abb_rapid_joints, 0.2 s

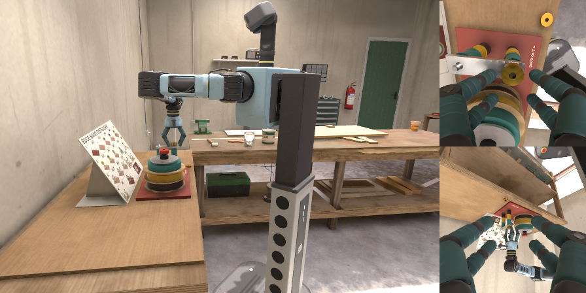R joints 70 97 -63 107 -46 83 17, 388 -334 1166, 7 67 -74, -99 11 1, 46, tips 19 -31 131, 19 31 131, -19 30 131, -19 -31 131. L joints 92 43 -103 106 -92 78 -67, 453 151 1000, 0 0 -100, -64 -77 0, 40, tips 19 28 131, 19 -28 131, -19 -27 131, -19 28 131. Torso joints 795. Base. Camera -480 1018 1322, 58 -77 -26, -80 -60 2
T_ROB_R: MoveAbsJ [69.6,96.6,-62.7,107.1,-45.7,83.0,17.3], vmax, fine, tool0;
T_ROB_R: g_MoveTo 45.7;
T_ROB_R: Set_thumb [18.8,-31.0,130.7];
T_ROB_R: Set_index [18.6,30.9,130.9];
T_ROB_R: Set_middle [-18.6,30.5,130.9];
T_ROB_R: Set_ring [-18.6,-30.6,131.1];
T_ROB_L: MoveAbsJ [92.1,43.2,-103.3,105.6,-91.5,78.1,-67.2], vmax, fine, tool0;
T_ROB_L: g_MoveTo 39.8;
T_ROB_L: Set_thumb [18.8,28.0,131.0];
T_ROB_L: Set_index [18.6,-28.0,130.7];
T_ROB_L: Set_middle [-18.6,-27.5,130.7];
T_ROB_L: Set_ring [-18.6,27.5,131.1];
Set_torso [794.7];
Set_base [0.0,0.0,0.0];

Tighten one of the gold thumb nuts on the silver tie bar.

T_ROB_R: MoveAbsJ [69.6,96.6,-62.7,107.1,-45.7,83.0,17.2], vmax, fine, tool0;
T_ROB_R: g_MoveTo 45.8;
T_ROB_R: Set_thumb [18.9,-30.8,130.7];
T_ROB_R: Set_index [18.6,30.8,131.0];
T_ROB_R: Set_middle [-18.6,30.2,130.5];
T_ROB_R: Set_ring [-18.6,-30.6,131.2];
T_ROB_L: MoveAbsJ [92.0,41.8,-103.2,106.0,-91.7,78.1,-32.4], vmax, fine, tool0;
T_ROB_L: g_MoveTo 39.6;
T_ROB_L: Set_thumb [18.8,28.0,131.1];
T_ROB_L: Set_index [18.6,-27.8,130.7];
T_ROB_L: Set_middle [-18.6,-27.9,130.7];
T_ROB_L: Set_ring [-18.6,27.6,130.9];
